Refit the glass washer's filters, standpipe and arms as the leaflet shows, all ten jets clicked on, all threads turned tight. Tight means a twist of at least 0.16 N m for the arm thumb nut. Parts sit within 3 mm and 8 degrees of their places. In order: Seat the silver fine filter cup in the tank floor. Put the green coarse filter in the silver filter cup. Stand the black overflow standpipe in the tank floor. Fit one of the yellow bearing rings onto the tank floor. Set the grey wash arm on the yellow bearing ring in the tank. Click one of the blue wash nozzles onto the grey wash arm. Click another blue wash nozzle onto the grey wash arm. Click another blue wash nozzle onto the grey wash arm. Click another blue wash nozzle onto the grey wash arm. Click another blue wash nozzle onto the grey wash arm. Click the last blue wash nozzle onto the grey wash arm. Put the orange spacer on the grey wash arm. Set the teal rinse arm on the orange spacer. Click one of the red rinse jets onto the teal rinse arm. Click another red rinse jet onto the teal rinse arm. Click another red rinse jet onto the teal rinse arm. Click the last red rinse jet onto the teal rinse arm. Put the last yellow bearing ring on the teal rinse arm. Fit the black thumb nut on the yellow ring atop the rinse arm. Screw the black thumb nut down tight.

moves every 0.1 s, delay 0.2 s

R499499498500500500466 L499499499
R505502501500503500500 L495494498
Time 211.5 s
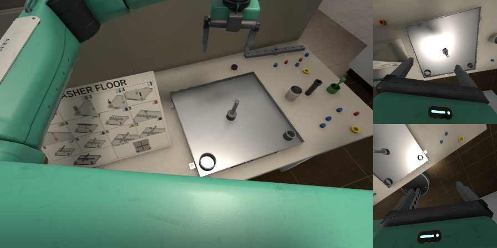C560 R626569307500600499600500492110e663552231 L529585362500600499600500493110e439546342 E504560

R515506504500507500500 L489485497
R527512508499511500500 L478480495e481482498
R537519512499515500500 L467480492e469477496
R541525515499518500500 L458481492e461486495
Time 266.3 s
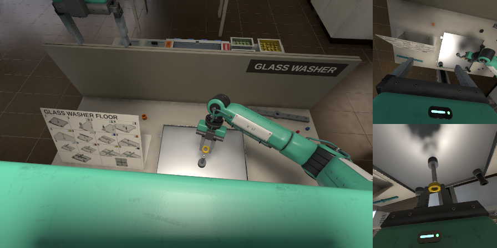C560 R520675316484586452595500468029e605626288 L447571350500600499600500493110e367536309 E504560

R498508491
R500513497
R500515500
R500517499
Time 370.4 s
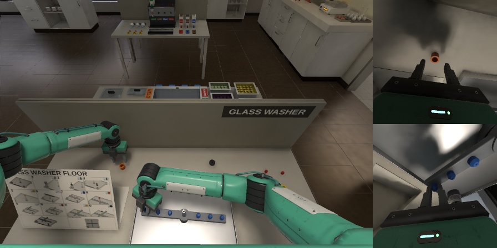C548 R458694300481594470586501448016e561634299 L413703363500598482600500501050e379595305 E500548

hold
hold
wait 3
R503502499
R500504499
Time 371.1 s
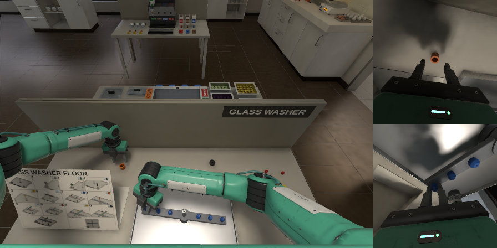C548 R459694301481593470586501448016e561634299 L414703363500598482600500501050e380595304 E500548

R499503499
hold
hold
hold
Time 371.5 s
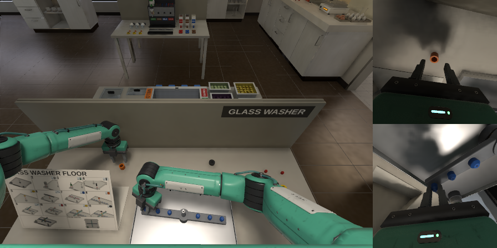C548 R457696301482594470586500448016e558634299 L413703363500598482600500501050e379595305 E500548

hold
hold
R499498499
hold
hold
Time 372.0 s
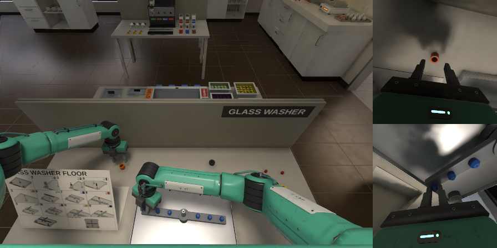C548 R457696301483594470586499448016e558634299 L413703363500598482600500501050e379595305 E500548

hold
hold
hold
hold
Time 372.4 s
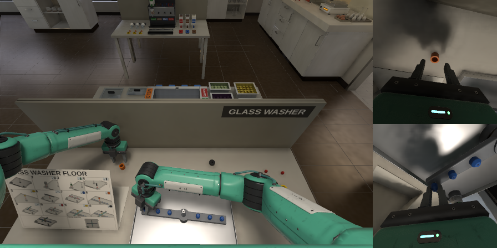C548 R457695301483594470586500448016e558634299 L413703363500598482600500501050e379595305 E500548

hold
hold
hold
R502500499
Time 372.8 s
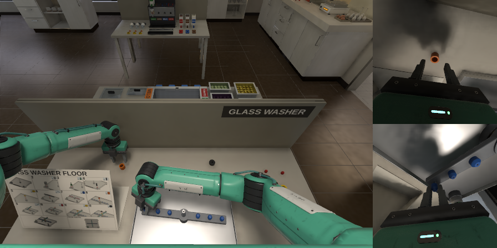C548 R457695301482594470586500448016e558634299 L413703363500598482600500501050e379595305 E500548

hold
hold
hold
hold
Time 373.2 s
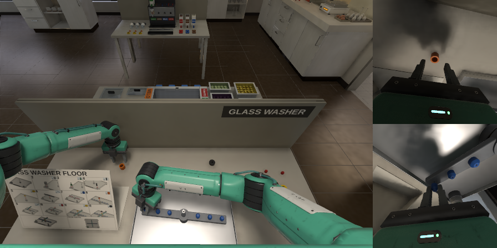C548 R457696301483594470586500448016e558634299 L413703363500598482600500501050e379595305 E500548

hold
hold
hold
hold
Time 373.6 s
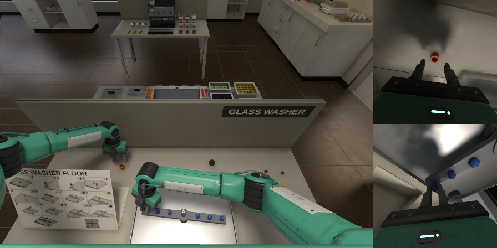C548 R457696301483594470586500448016e558634299 L413703363500598482600500501050e379595305 E500548

hold
hold
hold
hold
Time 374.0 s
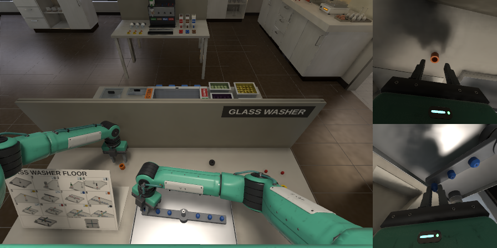C548 R457696301483594470586500448016e558634299 L413703363500598482600500501050e379595305 E500548

R501497499
hold
R502503499
R502509499
R501510499500500498500
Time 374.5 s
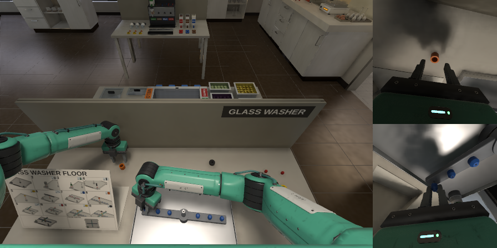C548 R457695301483594470586500448016e558634299 L413703363500598482600500501050e379595305 E500548

R501510499500500497500e490502496
R500511499500500496500
R500514498500500495500
R501519498500500495500
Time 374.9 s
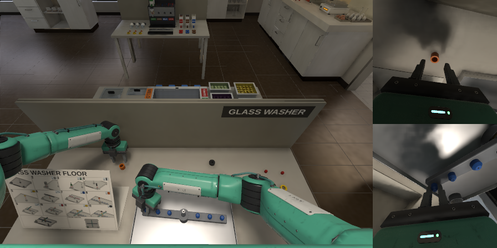C548 R457700301485594470586497448016e556635298 L413703363500598482600500501050e379595305 E500548

R500522498500500496500
R500519497
R500515497
R501507498500501502500
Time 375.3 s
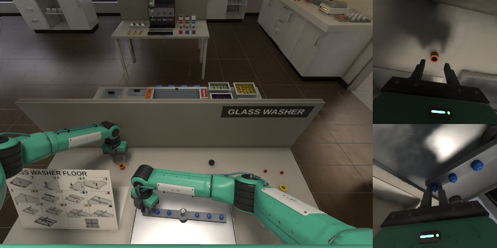C548 R456703302492595469585490449016e549634299 L412703364500598482600500501050e378596306 E500548

R501497499500501505500
R502492499501500507500
R502489498501500508500
R502488497501500508500
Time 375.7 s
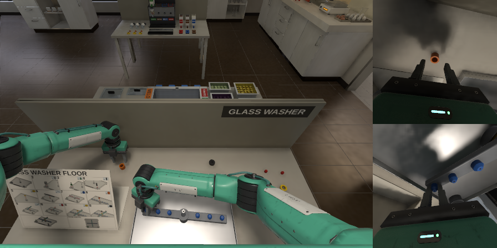C548 R457701301488595470585494448016e553634298 L413703363500598482600500501050e379596305 E500548

R502488498500500507500
R501492499500500504500
R501497499
hold
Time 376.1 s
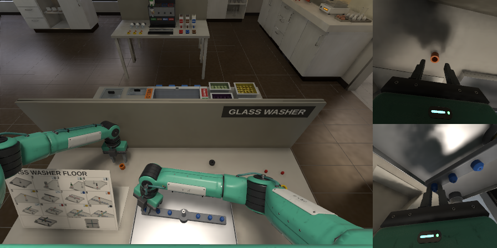C548 R457697301478593471586504448016e560635298 L413703363500598482600500501050e379595305 E500548

hold
hold
R501500496500498499500
R501502494500496498500
